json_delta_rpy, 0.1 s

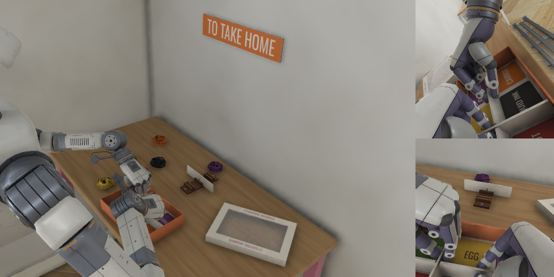R 434 -28 37, 10 51 -85, 99 -15 3, 0, tips 15 36 124, 17 53 125, 6 45 65, -10 43 57, -22 41 52. L 448 39 40, -2 -15 -99, -10 98 -15, 0, tips 15 -39 125, 17 -55 126, 7 -45 63, -11 -43 56, -22 -42 51. Base. Camera -101 -854 905, 60 61 -51, 73 -69 3

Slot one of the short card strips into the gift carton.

{"right": {"position": {"x": -0.1, "y": -0.6, "z": 7.6}, "grip": 0.08, "thumb": {"thumb_x": 0.0, "thumb_y": -1.5, "thumb_z": 0.1}, "index": {"index_x": 0.0, "index_y": 3.1, "index_z": -0.1}, "middle": {"middle_x": 0.0, "middle_y": -0.5, "middle_z": 2.5}, "ring": {"ring_x": 0.1, "ring_y": -1.1, "ring_z": 1.6}, "little": {"little_x": -0.2, "little_y": 0.0, "little_z": 1.5}}, "left": {"position": {"x": 0.4, "y": 0.0, "z": 7.7}, "grip": 0.07, "middle": {"middle_x": 0.0, "middle_y": -0.4, "middle_z": 1.9}, "ring": {"ring_x": 0.1, "ring_y": 1.1, "ring_z": 2.1}, "little": {"little_x": -0.3, "little_y": 0.0, "little_z": 2.1}}}
